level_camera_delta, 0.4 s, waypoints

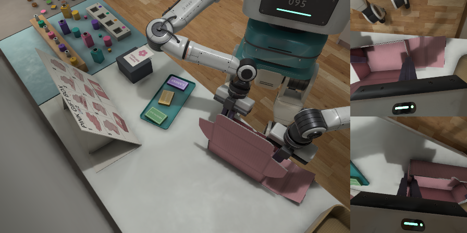R 128 883 509, -27 90 -34, 78 0 -62, 9. L 287 846 367, -8 100 5, 78 9 -62, 0. Base. Camera 910, -4 84 55, 100 5 0

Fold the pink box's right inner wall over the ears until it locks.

R497523502501500499496 L501507502502500499500 B500500500
